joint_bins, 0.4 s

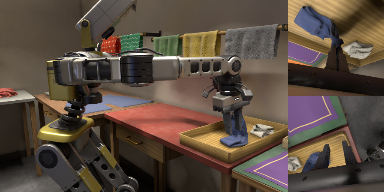R joints 93 31 -93 65 -87 80 -90, 595 -193 884, 15 9 -98, -82 -55 -17, 31. L joints 83 13 -83 56 -106 64 17, 656 52 863, 41 -21 -89, 45 89 0, 3. Torso joints 323. Base. Camera 429 -950 1130, -16 97 -18, 99 16 -2

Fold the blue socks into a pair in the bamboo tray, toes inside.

128 128 128 128 128 128 128 71 127 118 127 132 132 132 116 4 128 128 128 128
